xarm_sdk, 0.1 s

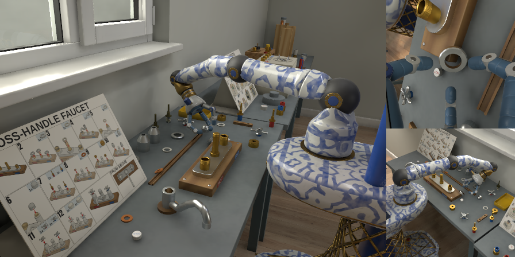R 496 -140 59, -69 32 -65, 63 -19 -76, 56, tips 0 -36 138, 31 18 138, -31 18 138. Base. Camera 127 1008 556, 33 -86 -38, -93 -37 5
arm.set_servo_cartesian([495.8, -139.9, 59.0, -130.7, -4.1, 68.6])
arm.set_gripper_position(338)
arm.move_thumb(0.0, -36.4, 138.0)
arm.move_index(31.2, 18.0, 137.9)
arm.move_middle(-31.2, 18.4, 137.9)
base.move(0.0, 0.0, 0.0)

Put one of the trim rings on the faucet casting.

arm.set_servo_cartesian([495.8, -140.1, 55.8, -130.6, -3.8, 68.2])
arm.move_thumb(0.0, -36.4, 138.1)
arm.move_index(31.1, 18.5, 138.2)
arm.move_middle(-31.2, 17.9, 138.3)
base.move(0.0, 0.1, 0.0)
